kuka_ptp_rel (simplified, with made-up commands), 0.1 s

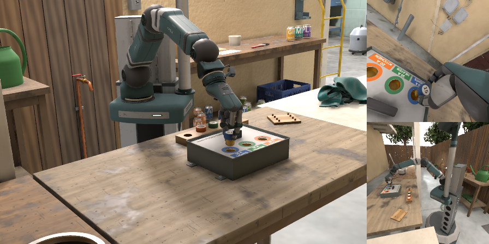R joints -37 41 66 36 -1, 619 443 109, 1 -1 -100, 78 62 0, 18, tips 15 23 124, 15 67 125, 6 45 63. Torso joints 491. Base. Camera 1771 571 511, -93 -21 -30, -21 98 -3

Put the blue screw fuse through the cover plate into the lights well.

PTP_REL {A1 0.01, A2 0.05, A3 0.70, A4 -0.77, A5 -0.01}
GRIP(2.3)
